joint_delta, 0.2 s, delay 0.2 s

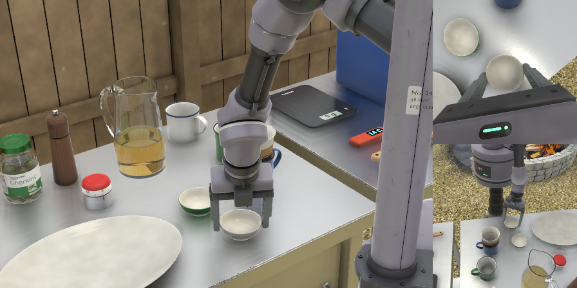R joints -55 60 100 -61 15 -88, 368 394 937, 29 7 -96, 25 -97 0, 84. Torso joints 327. Camera -698 208 1708, 86 18 -48, 19 -98 -3

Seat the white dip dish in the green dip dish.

R507452506643504275498
